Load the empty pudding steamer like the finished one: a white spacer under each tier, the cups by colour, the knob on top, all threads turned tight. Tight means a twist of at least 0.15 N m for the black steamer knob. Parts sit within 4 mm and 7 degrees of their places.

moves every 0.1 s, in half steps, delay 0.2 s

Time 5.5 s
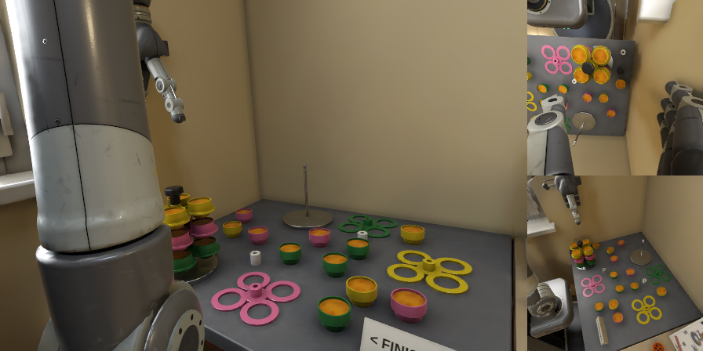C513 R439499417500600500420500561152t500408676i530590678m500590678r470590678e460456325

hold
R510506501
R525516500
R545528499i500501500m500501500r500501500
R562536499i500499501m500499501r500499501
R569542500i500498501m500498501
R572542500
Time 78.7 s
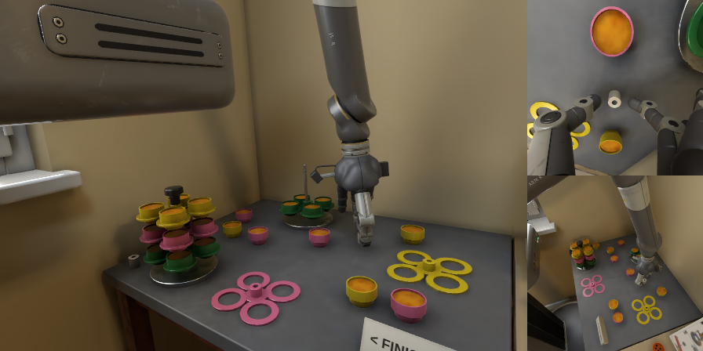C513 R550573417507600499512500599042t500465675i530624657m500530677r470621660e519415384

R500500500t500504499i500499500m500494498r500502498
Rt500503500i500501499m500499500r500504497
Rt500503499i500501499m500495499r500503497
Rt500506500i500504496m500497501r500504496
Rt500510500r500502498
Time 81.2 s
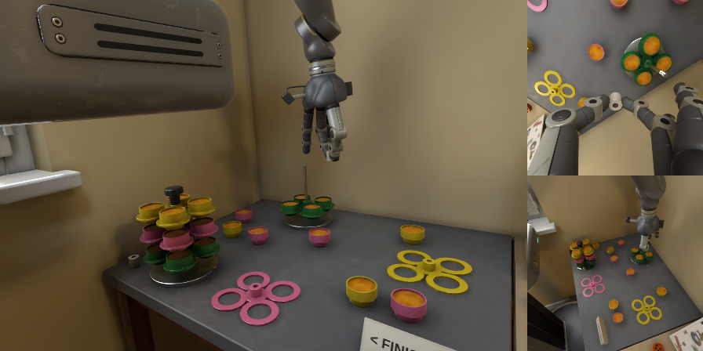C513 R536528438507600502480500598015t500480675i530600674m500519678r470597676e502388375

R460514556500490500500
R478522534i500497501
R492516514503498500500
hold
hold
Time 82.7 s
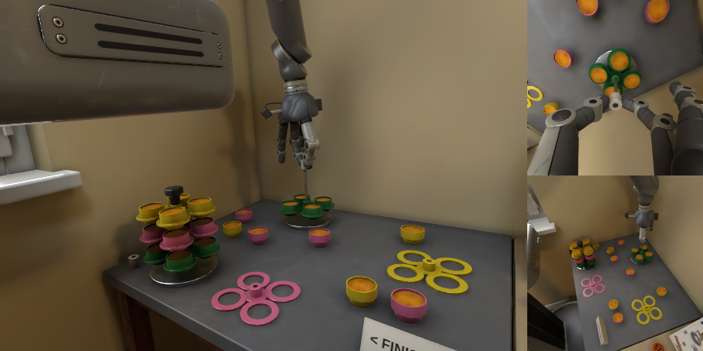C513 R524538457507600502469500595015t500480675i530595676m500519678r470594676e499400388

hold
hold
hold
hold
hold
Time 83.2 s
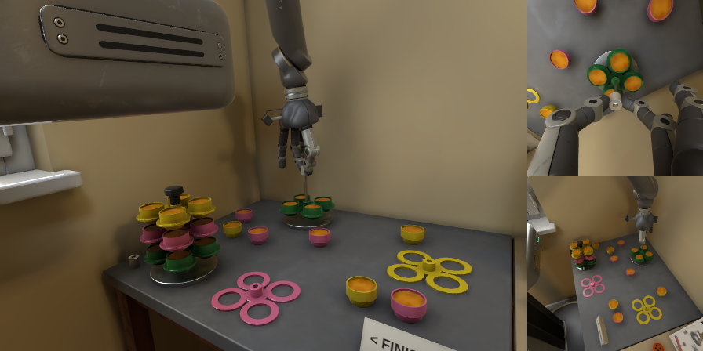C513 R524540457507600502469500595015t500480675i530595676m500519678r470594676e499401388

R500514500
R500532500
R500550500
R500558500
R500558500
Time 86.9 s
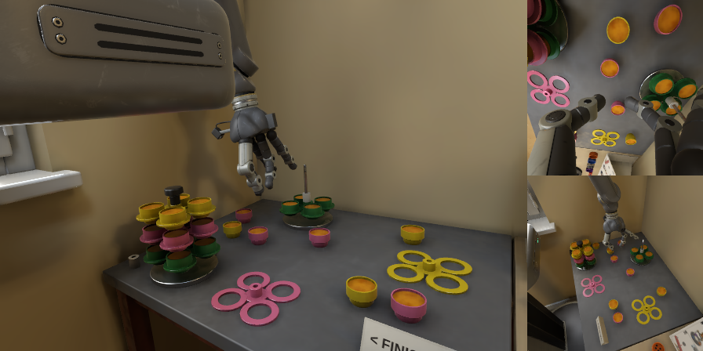C513 R495544426514599492548500588031t500472675i530625657m500526678r470625657e468389388

R492532405496548496500
R492534405494546497500
R492536405494544497500
R490534407494542497500
R490532407496542499500
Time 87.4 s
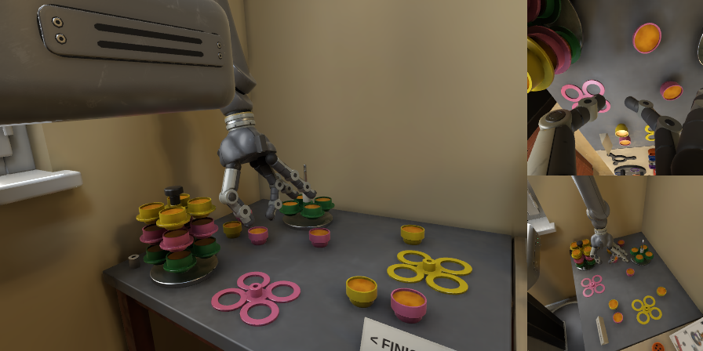C513 R492555397512598481585500553031t500472675i530625657m500526678r470625657e464392391

R490534410496538499500
R493534418496532499500
R495534439497520500500
R495530462500510500500
R498518482500504500500
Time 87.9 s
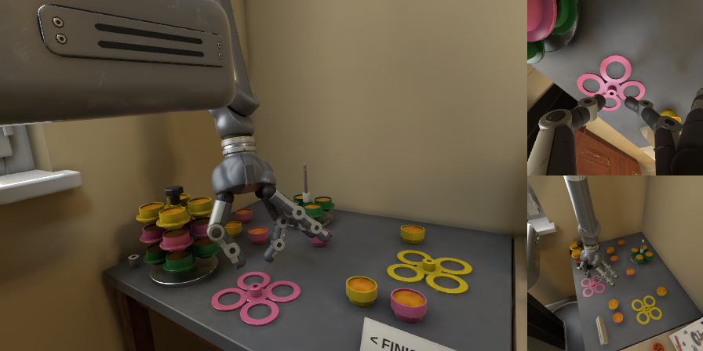C513 R490563376507597475597500525031t500472675i530625657m500526678r470625657e469398395

hold
hold
hold
R501510501
R501522501
R501526501
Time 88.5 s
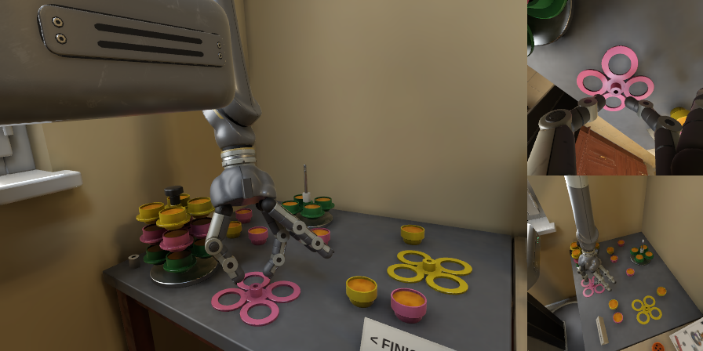C513 R489566372506597475598500522031t500472675i530625657m500526678r470625657e473402397

R500524500
R500518497
R500512500
R500508500
hold
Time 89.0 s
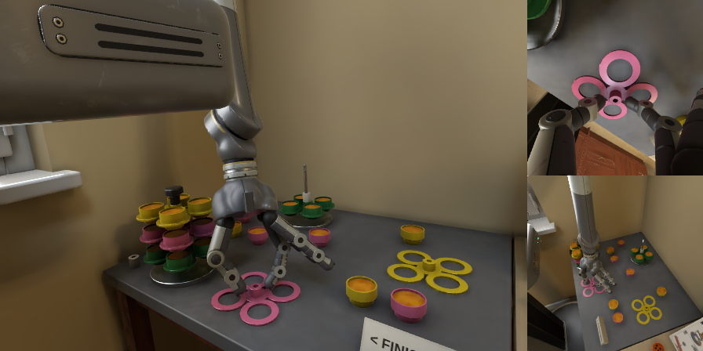C513 R490572372506597475598500522031t500472675i530625657m500526678r470625657e475408400

R500500500
Rm500501501
Rt500503501m500497501
Rt500509500m500496500
Rt500504500m500495500
Rt500505500m500495500
Rt500499500m500495500
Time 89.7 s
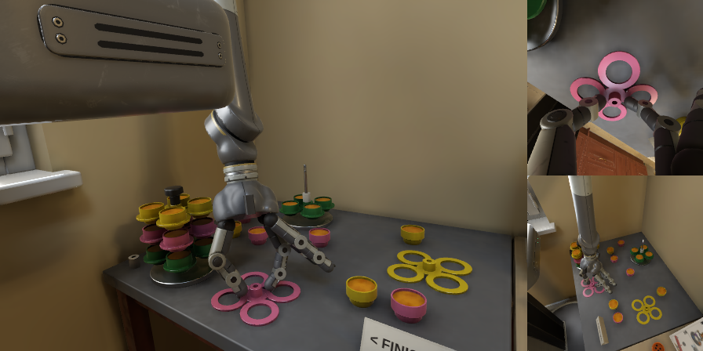C513 R490573372506597475598500522025t500476676i530625657m500524678r470625657e475409401

Rm500495500
Rt500506498i500499501m500493497r500498502
Rt500512496i500495504m500486494r500494505
R500498500t500516494i500491508m500480491r500493506
R501480501t500511497m500486495r500492506
R504460507500496500500t500512496i500492506m500485494r500492506
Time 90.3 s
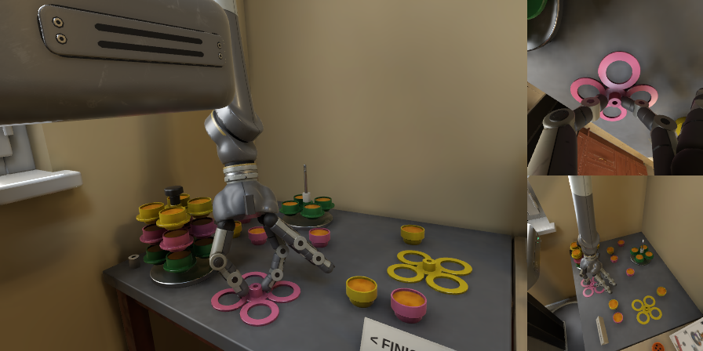C513 R490573372506597475598500522020t500476676i530623658m500519678r470623659e475409401

R507436518500484500500t500509497i500492506m500488496r500492506
R512416531500472500500t500505498i500492506m500493497r500492505
R513406541500464500500t500506498i500492505m500491497r500492505
R516404546499458499500t500508497i500496503m500488495r500492505
R521408553499454499500t500509497m500486495r500492505
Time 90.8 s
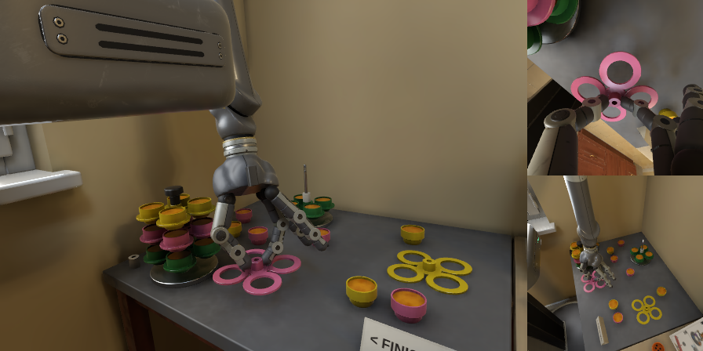C513 R491560376508597476594500533017t500478676i530611668m500518677r470610668e469395393

R525414560499452499500t500511496i500498501m500484494r500493504
R529424570499452499500t500512495i500500499m500482492r500496502
R532436582500450500500t500513495m500481492r500498501
R535452590500448500500t500514495m500480492r500498501
R538468596499450499500
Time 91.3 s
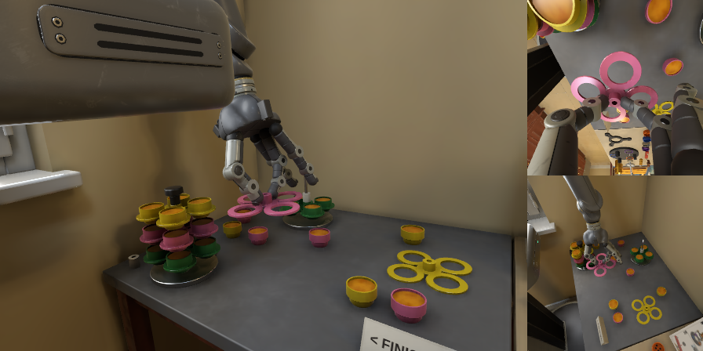C513 R498535392518597482571500570016t500478675i530603674m500518677r470600675e460377376

R538484598499450499500
R540494600500450500500
R541498601503450500500
R541500601503452500500
R540500600501454499500
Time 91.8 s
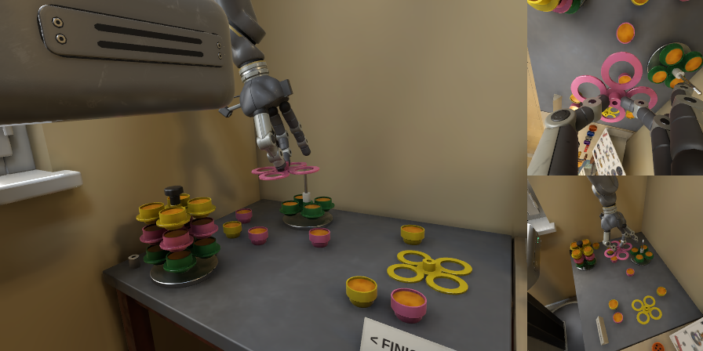C513 R509527422524597493525501597016t500479675i530602674m500518677r470598675e468379378

R540500600501456499500
R538502596501460501500
R535504587501466501500
R528514563503478500500
R515520539503488500500
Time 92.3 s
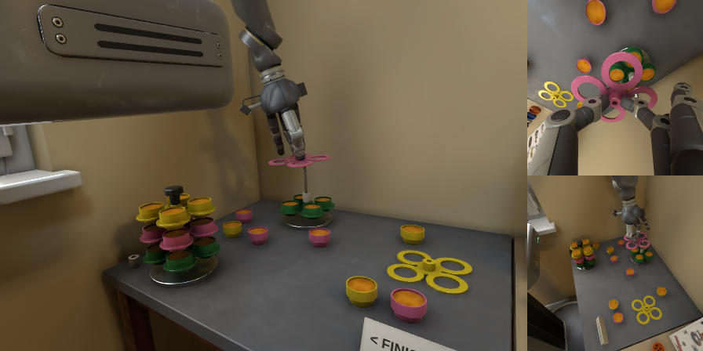C513 R519528447525597502487501599016t500479675i530602674m500518677r470598675e477387384

R506514517
hold
hold
hold
R499502501499494501500
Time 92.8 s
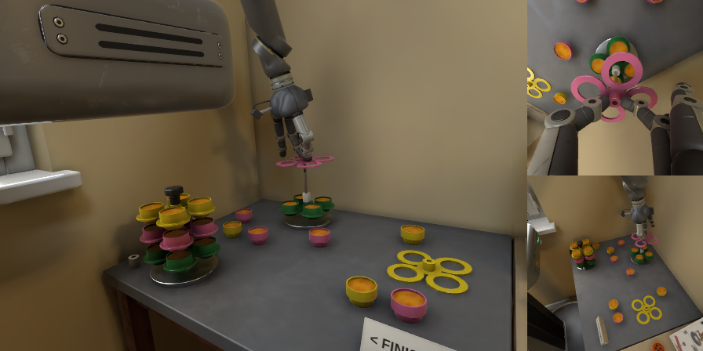C513 R523531457525597506476501597016t500479675i530602674m500518677r470598675e482393389

R499506501499486504500
R500512500499488504500
R500516497
R499520499
R500524500
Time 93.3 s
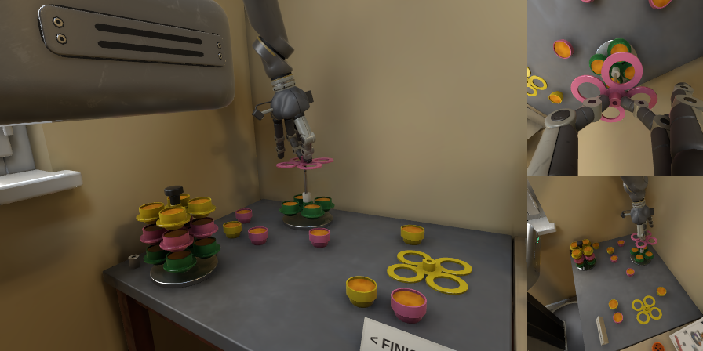C513 R523533457522597506469501595016t500479675i530602674m500518677r470598675e485393388

R500524500
R500520500
R500510500
hold
hold
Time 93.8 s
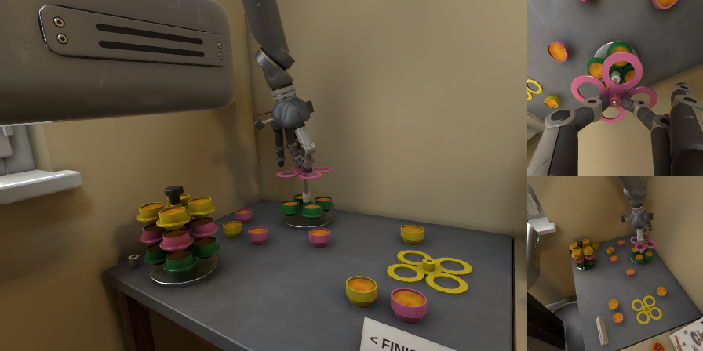C513 R523539457522597506469501595016t500479675i530602674m500518677r470598675e485397391

R500516500
R500534500
R500548500
R500550500
R499542499
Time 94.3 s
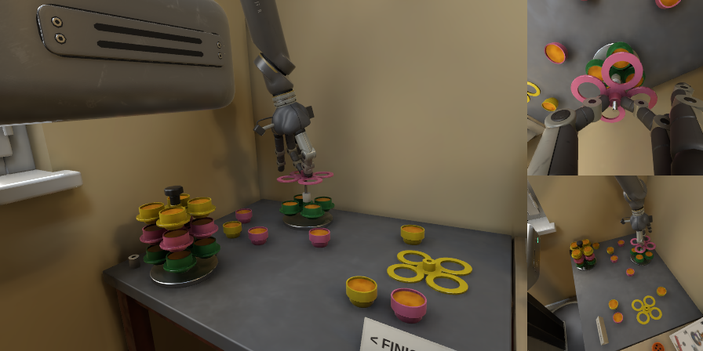C513 R523543457522597506469501595016t500479675i530602674m500518677r470598675e486400393

R499530499
hold
R500502500
hold
hold
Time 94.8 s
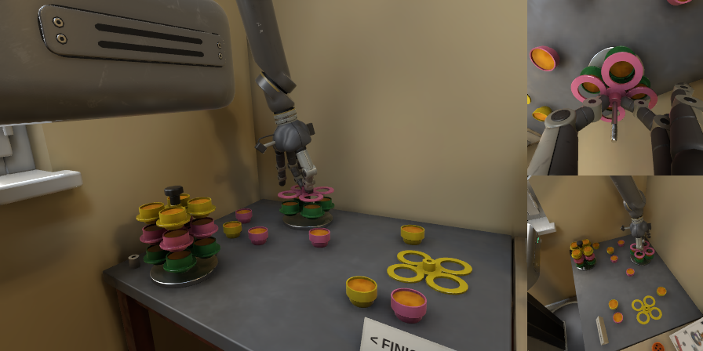C513 R523553457522597506469501595016t500479675i530602674m500518677r470598675e486406397

R500502500t500510497i500505497m500485494r500499500
Rt500503499i500502499m500495498
Rt500499500i500501500m500501500r500501500
R500498500t500498500i500499500m500502500r500501500
R497484500t500496500m500503500
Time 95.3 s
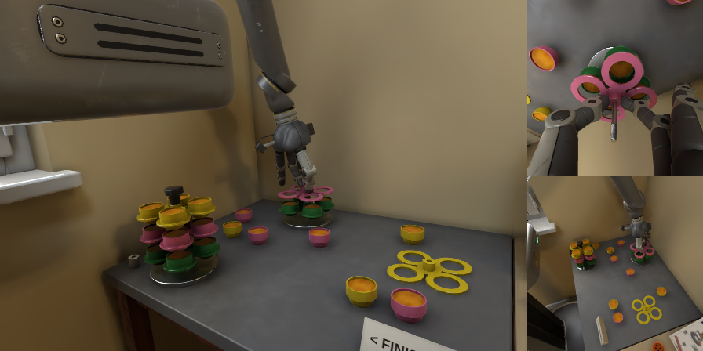C513 R523553457522597507469501595016t500479675i530603674m500518677r470597676e486407397

R492468503t500496500m500503500
R473464505499506501500t500488500i500512493m500512500r500513492
R453472508497514506500t500484500i500516489m500517500r500515491
R432484512497520509500i500513491r500516490
R417496517497526511500t500491500r500514490
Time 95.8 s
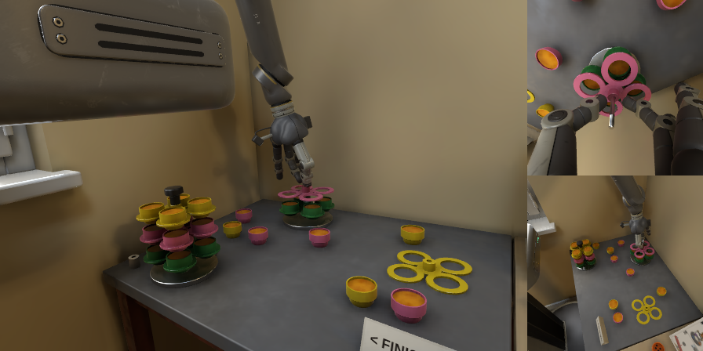C513 R520547457522597506471501596028t500473675i530604672m500524678r470600674e484403395

R407502518497530514500i500512490r500511491
R404506518497532514500
R410522515500532514500r500505496
R417540514500532514500
R432556512502528513500i500504496
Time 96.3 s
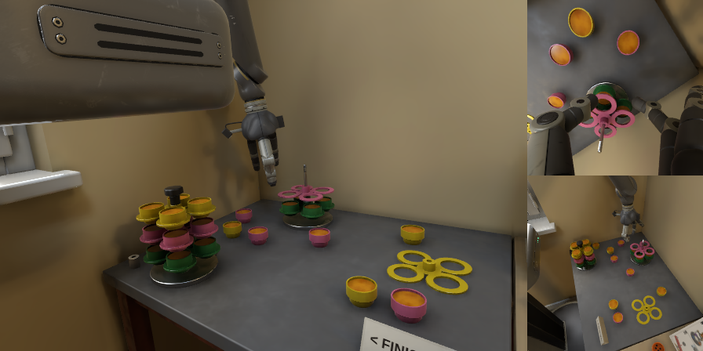C513 R497546462512599500496501600056t500460676i530620662m500539678r470620661e476403397

R449564509503524511500
R466560506503516508500i500504496
R480546503i500503497
R492524500501502501500
hold
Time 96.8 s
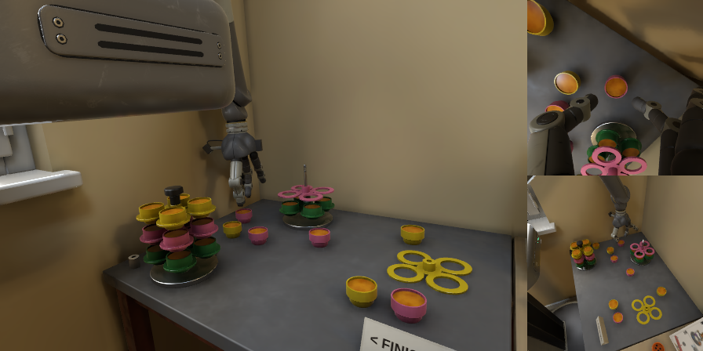C513 R479562465501600499521501598056t500459676i530621660m500539678r470624657e473416404

hold
Ri500503497
R500502500
R500510500
R501520501501500501500i500503497
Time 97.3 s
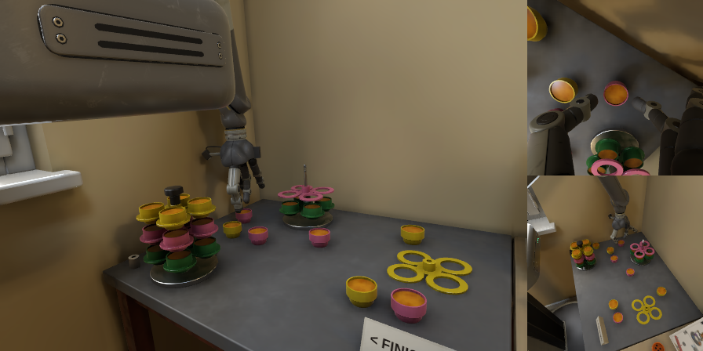C513 R479564465500600500521500598056t500459676i530620661m500539678r470625657e473417404

R501524501
R500524500i500503497
R500520500i500503497
R500512500i500503497
R500506500i500503497
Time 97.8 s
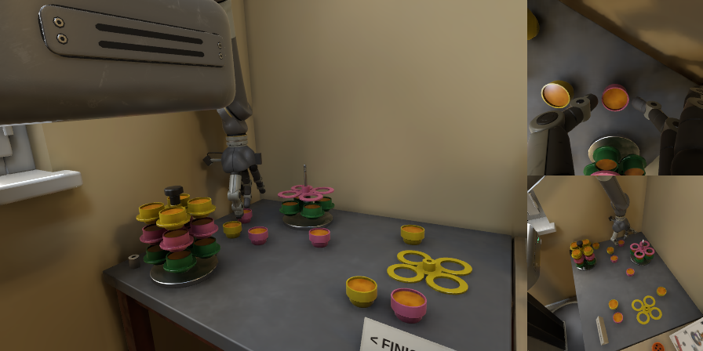C513 R479569465500600500521500598056t500459676i530618663m500539678r470625657e473421406

Ri500504496
hold
Ri500506495
Rt500504500i500509492m500497500
Rm500496500
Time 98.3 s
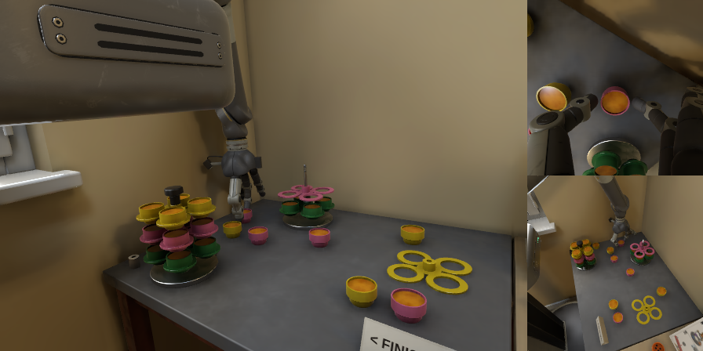C513 R478571465500600500521500598056t500459676i530616665m500539678r470625657e473422406

Rt500505500
Rt500504500m500496500
Rt500504500m500496500
Rt500504500m500496500
Rt500501500m500499500
Rt500503499i500504496m500494499r500498502
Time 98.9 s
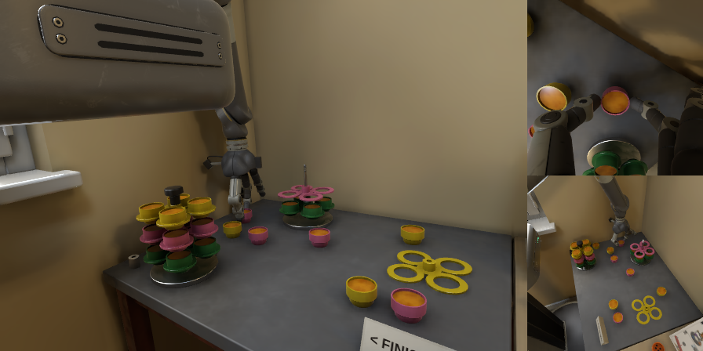C513 R478571465500600500521500598045t500465676i530619662m500534678r470625657e473422406

Rt500507498i500500499m500489497r500494505
Rt500509498i500496503m500486497r500493506
R501496499i500494504r500492506
R503478500t500510498i500495503m500486497r500492506
R506458500500496500500i500498502r500492506
R514432497500486500500i500501499r500492505
R525414491500474500500m500485496r500492505
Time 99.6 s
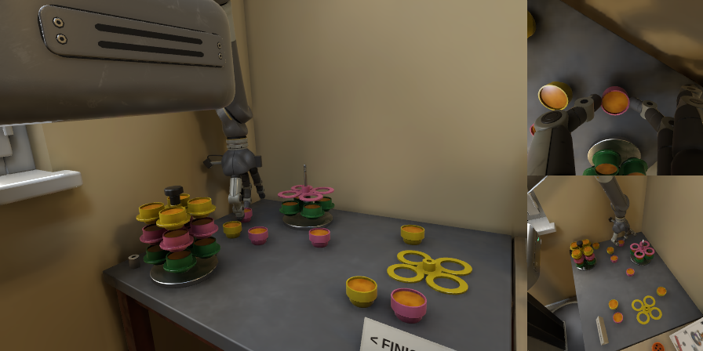C513 R479569465500600500521500598043t500466675i530608670m500532678r470615665e474420406

R542408488500464500500i500500499r500492505
R556414482500456500500i500496503r500492505
R576442476497456500500i500493504r500493504
R592470472497458500500
R596490473499462501500i500499500
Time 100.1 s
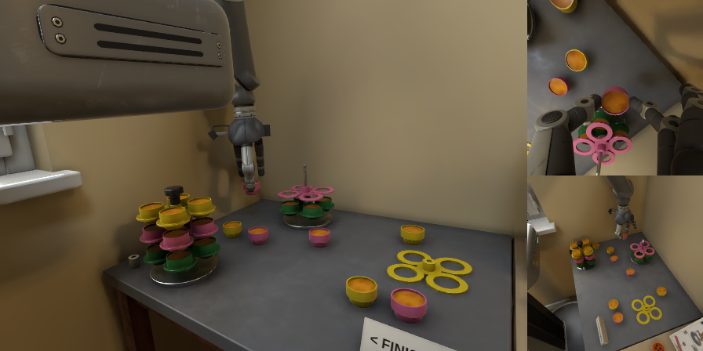C513 R490545462500600501489499599043t500466675i530607671m500532678r470602673e484402395

R587498476500468500500i500499500r500498501
R561514481500480500500i500497501
R534524488500492500500
R514518497499498499500i500496502r500499500
Ri500496502r500499500
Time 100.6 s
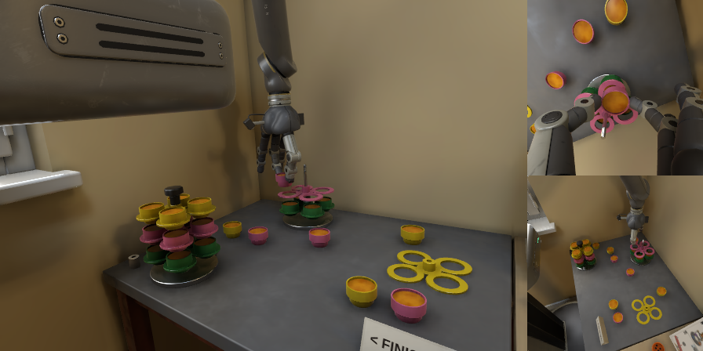C513 R510544455500600500462499593043t500466675i530601674m500532678r470598675e497402390

hold
Ri500497501r500497501
R500500500
R499504501503500497500
R496510501504500496500
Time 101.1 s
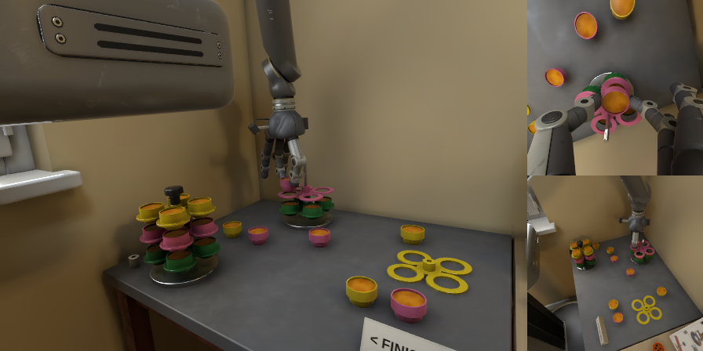C513 R512547455500600500461500592043t500466675i530595676m500532678r470596676e498404391

R496512499
R499516499500500497500
R501518499
R500516500
R500512500
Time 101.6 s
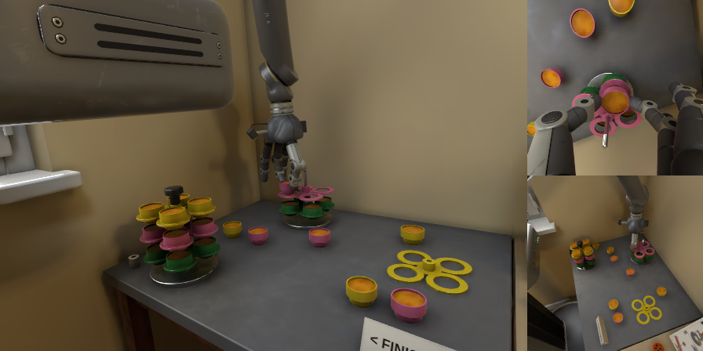C513 R512550455503600501461500592043t500466675i530594676m500532678r470594676e496405393

R500508500
R500506500
R500504500
hold
hold
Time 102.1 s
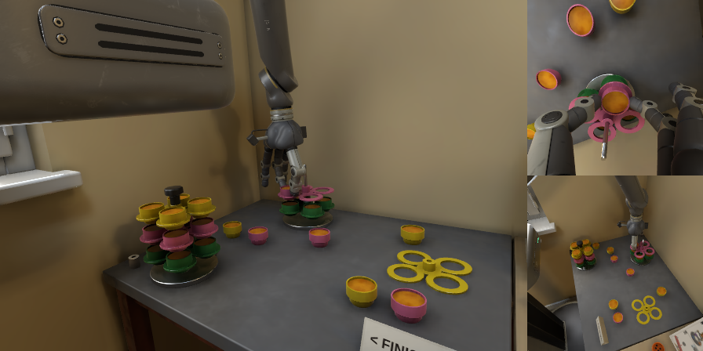C513 R512553455503600501461500592043t500466675i530594676m500532678r470594676e497407393

Rt500507498m500489497
Rt500502499m500496499
Rt500499500m500501500
Rt500498500m500502500
Rt500497500m500503500
Rt500496500m500504500
Rt500495500i500515492m500504500r500515492
Ri500520489r500517491
Ri500522486r500517490
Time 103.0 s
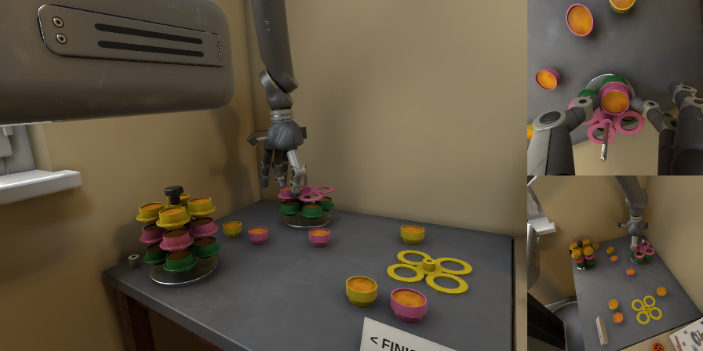C513 R512553455503600501461500592050t500463675i530594676m500536678r470594676e497407393

Ri500515489r500516489
R500498500i500511491r500514490
R499482499i500507494r500510492
R496466493
R484464479500504503500i500503498r500502498
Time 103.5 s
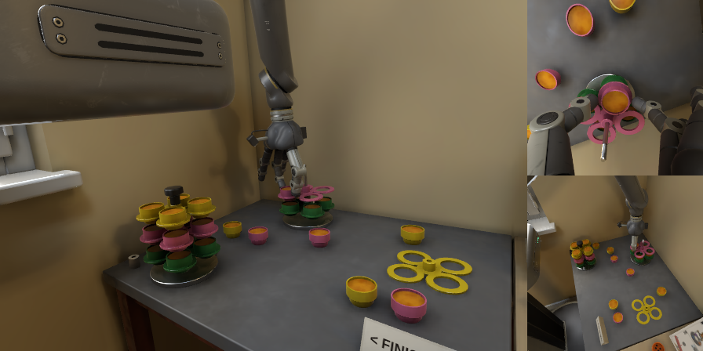C513 R512553455503600501461500592056t500460675i530621660m500539678r470622659e496406393

R471474461499510504500r500504496
R458486443497518506500
R445498430496522507500
R442514424497524509500
R445530424497526509500
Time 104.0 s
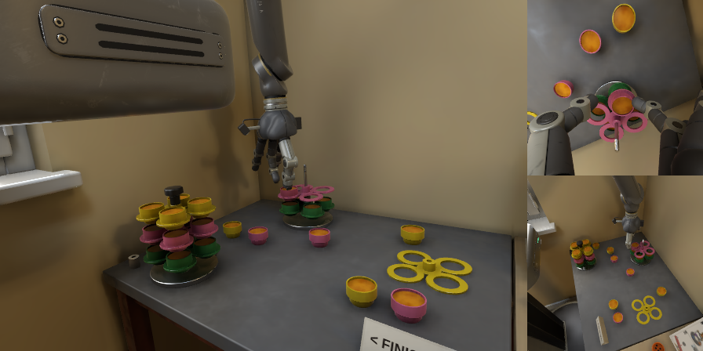C513 R505546447500600501469499595056t500460675i530625656m500539678r470622660e494397388

R455552437497526509500
R465568455497522509500
R478566471499514507500
R488550483500506503500
R494526492
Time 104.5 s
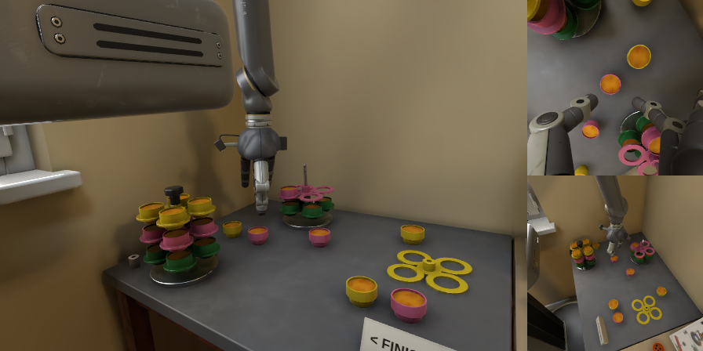C513 R491558428492600499493500600056t500459675i530625657m500539678r470622660e494400390

hold
R500500500
hold
R500502500500502500500
R501510501
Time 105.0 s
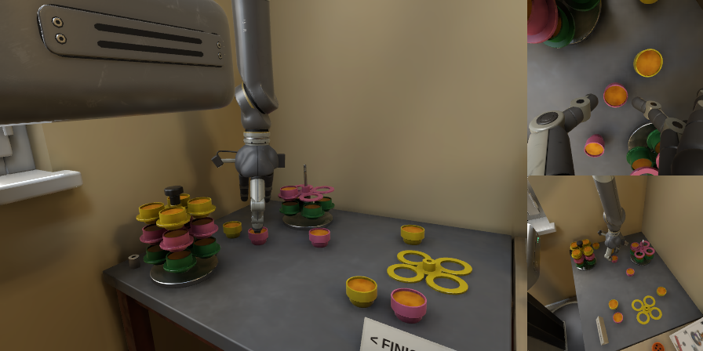C513 R490563427492600500494500600056t500459675i530625657m500539678r470622660e494402391

R501520501499502501500
R501526501
R500526500
R500520500
R499512501
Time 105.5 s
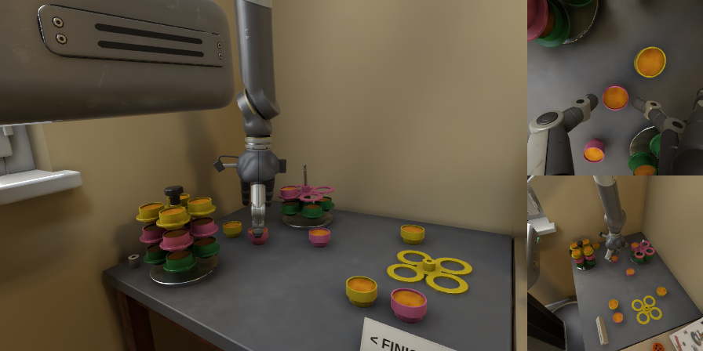C513 R490567427491600499496501600056t500459675i530625657m500539678r470622660e495406393

R500506500
hold
hold
hold
Rt500504500m500495500r500503497
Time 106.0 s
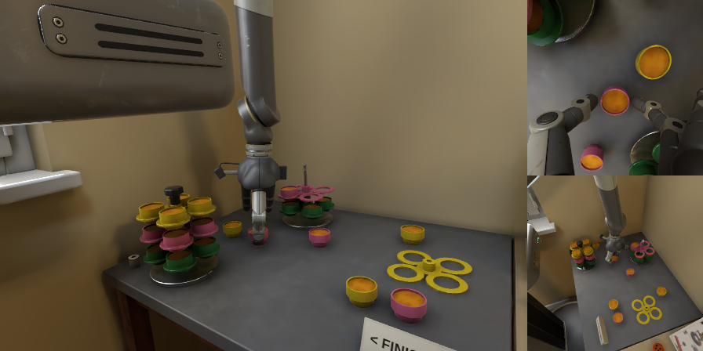C513 R490571427491600499496500600056t500459675i530625657m500539678r470622660e496409395

hold
Rt500504500m500495500
Rt500504500m500495500
Rt500504500m500495500
Rt500504500m500500501
Rt500502500i500499501m500496499r500503497
Rt500505499i500495504m500489497r500499500
Rt500508498i500493506m500484495r500496503
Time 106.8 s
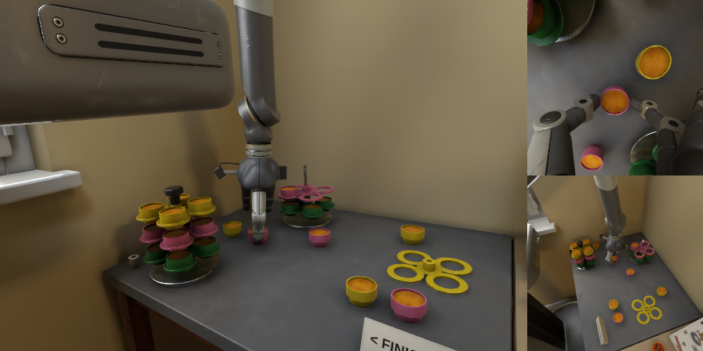C513 R490570427491600499496500600045t500464676i530625657m500533678r470621660e496408395

Ri500493506r500494505
R500490500t500510498i500492506m500485496r500495504
R501474499i500492506r500496503
R506452497500498500500i500492506
R511430497500494500500i500492505r500497502
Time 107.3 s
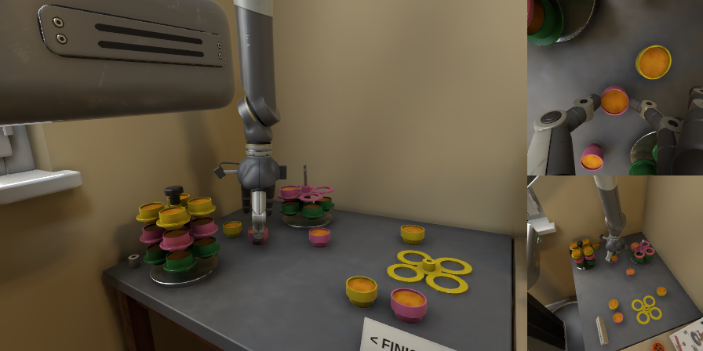C513 R490569427491600499496500600043t500465676i530615665m500531678r470612668e496406393

R521416493500490500500i500492505
R532410490500486500500
R544412487500484500500i500493504r500499500
R554416485499484501500
R562422488499484501500r500498501
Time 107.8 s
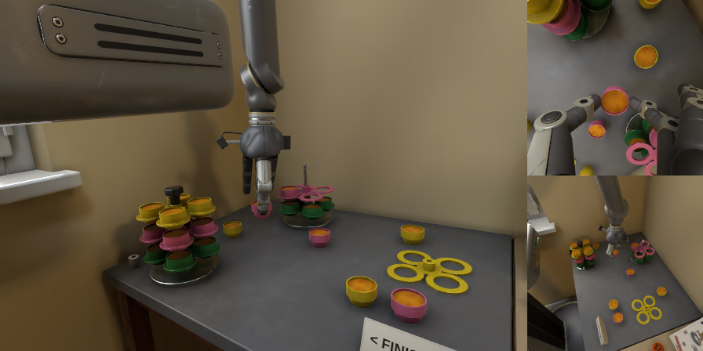C513 R495550426492600499488500599043t500465676i530605672m500531678r470608670e497393383

R572430495500484500500i500497501r500494503
R578442509500484500500
R582458524499484501500i500498501r500495503
R584476543499482501500i500497501r500495503
R581492557499482499500
